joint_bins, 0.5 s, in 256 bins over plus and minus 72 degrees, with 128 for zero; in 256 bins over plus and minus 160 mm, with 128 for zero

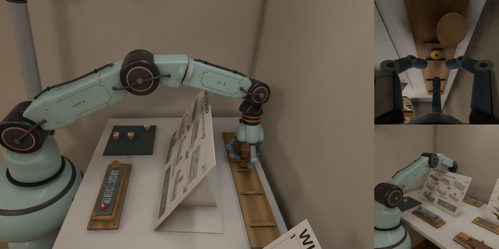R joints 2 50 49 -13 73 39, 637 -76 45, -3 -22 -97, 80 -59 10, 40, tips 0 -28 133, 24 14 133, -24 14 132. Torso joints 222. Base. Camera 331 -625 618, 14 81 -58, 99 -16 1

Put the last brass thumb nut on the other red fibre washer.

128 131 130 128 123 129 72 128 128 128 128 128 128 128 128 128 128 128 128 128
